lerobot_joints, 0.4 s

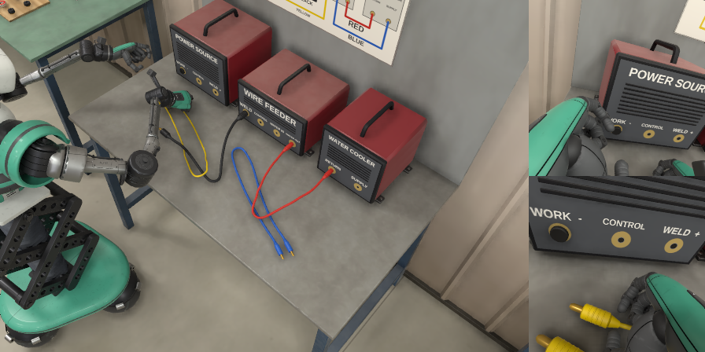R joints 63 41 -57 87 35 -61 81, 670 -179 -4, 18 38 -91, 88 -48 -3, 14, tips 17 25 106, 18 65 106, 7 43 73, -10 40 65, -22 39 59. L joints 59 19 -43 91 35 -46 72, 661 -54 153, 21 -79 -57, -98 -15 -16, 25, tips 16 -19 107, 17 -74 108, 6 -44 75, -10 -40 66, -22 -39 60. Torso joints 198. Base. Camera -339 -1256 1398, 51 34 -79, 57 -82 2
{"right_j1.pos": 62.8, "right_j2.pos": 40.5, "right_j3.pos": -57.2, "right_j4.pos": 87.0, "right_j5.pos": 35.0, "right_j6.pos": -60.8, "right_j7.pos": 80.7, "right_grip.pos": 15, "right_thumb_x.pos": 16.9, "right_thumb_y.pos": 25.4, "right_thumb_z.pos": 105.9, "right_index_x.pos": 17.6, "right_index_y.pos": 65.4, "right_index_z.pos": 106.5, "right_middle_x.pos": 6.7, "right_middle_y.pos": 43.2, "right_middle_z.pos": 72.9, "right_ring_x.pos": -9.8, "right_ring_y.pos": 40.0, "right_ring_z.pos": 64.9, "right_little_x.pos": -21.5, "right_little_y.pos": 39.3, "right_little_z.pos": 58.7, "left_j1.pos": 58.9, "left_j2.pos": 19.4, "left_j3.pos": -43.3, "left_j4.pos": 91.1, "left_j5.pos": 34.7, "left_j6.pos": -46.2, "left_j7.pos": 72.3, "left_grip.pos": 26, "left_thumb_x.pos": 16.0, "left_thumb_y.pos": -19.1, "left_thumb_z.pos": 106.7, "left_index_x.pos": 16.6, "left_index_y.pos": -73.9, "left_index_z.pos": 107.7, "left_middle_x.pos": 6.0, "left_middle_y.pos": -43.8, "left_middle_z.pos": 74.7, "left_ring_x.pos": -10.1, "left_ring_y.pos": -40.1, "left_ring_z.pos": 65.8, "left_little_x.pos": -21.8, "left_little_y.pos": -39.5, "left_little_z.pos": 59.6, "t1.pos": 198.4, "forward.pos": 0.0, "left.pos": 0.0, "turn_left.pos": 0.0}

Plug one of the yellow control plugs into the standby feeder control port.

{"right_j1.pos": 62.7, "right_j2.pos": 40.4, "right_j3.pos": -57.2, "right_j4.pos": 86.6, "right_j5.pos": 35.4, "right_j6.pos": -60.6, "right_j7.pos": 80.5, "right_grip.pos": 7, "right_thumb_x.pos": 17.2, "right_thumb_y.pos": 30.7, "right_thumb_z.pos": 105.0, "right_index_x.pos": 18.8, "right_index_y.pos": 60.0, "right_index_z.pos": 106.6, "right_middle_x.pos": 6.7, "right_middle_y.pos": 43.2, "right_middle_z.pos": 68.6, "right_ring_x.pos": -9.8, "right_ring_y.pos": 40.0, "right_ring_z.pos": 60.7, "right_little_x.pos": -21.0, "right_little_y.pos": 39.3, "right_little_z.pos": 54.6, "left_j1.pos": 59.0, "left_j2.pos": 19.4, "left_j3.pos": -43.3, "left_j4.pos": 91.0, "left_j5.pos": 34.7, "left_j6.pos": -46.2, "left_j7.pos": 72.3, "left_grip.pos": 25, "left_thumb_x.pos": 16.4, "left_thumb_y.pos": -19.5, "left_thumb_z.pos": 106.3, "left_index_x.pos": 16.6, "left_index_y.pos": -73.9, "left_index_z.pos": 107.7, "left_middle_x.pos": 6.0, "left_middle_y.pos": -43.3, "left_middle_z.pos": 74.7, "left_ring_x.pos": -10.1, "left_ring_y.pos": -40.1, "left_ring_z.pos": 65.8, "left_little_x.pos": -21.3, "left_little_y.pos": -39.7, "left_little_z.pos": 59.9, "t1.pos": 198.3, "forward.pos": 0.0, "left.pos": 0.1, "turn_left.pos": 0.0}
